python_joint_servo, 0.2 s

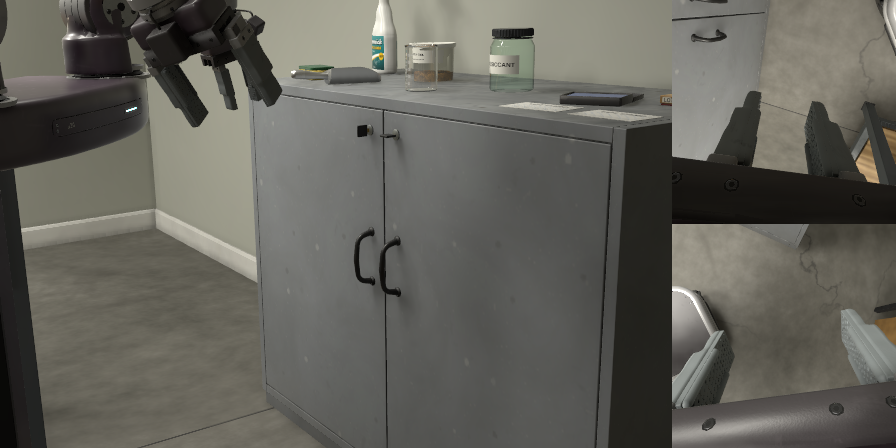R joints 17 3 17 129 62 33 32, 392 -177 983, 35 40 -85, 93 -27 26, 94. L joints 56 -3 24 140 4 6 76, 208 403 924, 15 20 -97, -68 -69 -25, 40. Torso joints 665. Camera 713 -1084 1084, -22 94 -25, 98 22 -2
right.servo_j([0.296, 0.044, 0.297, 2.248, 1.082, 0.580, 0.550])
right.gripper.move(0.094)
left.servo_j([0.973, -0.057, 0.415, 2.435, 0.067, 0.096, 1.334])
left.gripper.move(0.040)
torso.move(0.665)

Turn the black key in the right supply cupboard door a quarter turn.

right.servo_j([0.278, 0.117, 0.163, 2.273, 0.870, 0.437, 0.789])
left.servo_j([0.903, -0.038, 0.648, 2.352, 0.066, -0.307, 1.375])
torso.move(0.667)
